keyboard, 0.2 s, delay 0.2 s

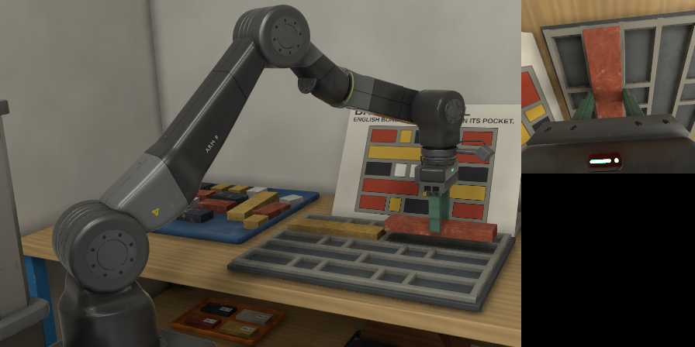R 332 373 1139, 0 100 0, -51 0 -86, 50. Base. Camera 440, -1 22 98, 100 6 0

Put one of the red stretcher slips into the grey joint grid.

> f9 x10
